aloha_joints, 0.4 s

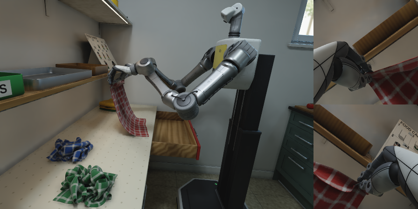R joints 33 24 -24 106 0 -62 38, 763 -180 1153, 56 6 -83, 82 9 56, 0, tips 17 44 134, 26 54 136, 5 53 136, -12 51 131. L joints 40 27 -38 104 -4 -64 52, 764 116 1153, 55 -6 -83, -82 9 -56, 0, tips 18 -48 133, 28 -57 135, 7 -55 134, -11 -52 132. Torso joints 865. Base. Camera 472 1138 1313, 2 -97 -26, -100 -4 7
[0.692, 0.478, -0.657, 1.817, -0.075, -1.123, 0.915, 0.00, 0.018, -0.048, 0.133, 0.028, -0.057, 0.135, 0.007, -0.055, 0.134, -0.011, -0.052, 0.132, 0.578, 0.423, -0.423, 1.855, -0.008, -1.085, 0.655, 0.00, 0.017, 0.044, 0.134, 0.026, 0.054, 0.136, 0.005, 0.053, 0.136, -0.012, 0.051, 0.131, 0.865, 0.000, 0.000, 0.000]

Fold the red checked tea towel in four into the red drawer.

[0.658, 0.451, -0.663, 1.765, -0.163, -1.054, 0.944, 0.00, 0.022, -0.081, 0.115, 0.020, -0.036, 0.125, 0.006, -0.045, 0.129, -0.011, -0.052, 0.132, 0.548, 0.404, -0.428, 1.790, -0.049, -0.978, 0.657, 0.00, 0.022, 0.082, 0.113, 0.018, 0.031, 0.124, 0.005, 0.040, 0.129, -0.012, 0.051, 0.131, 0.865, 0.000, 0.000, 0.000]
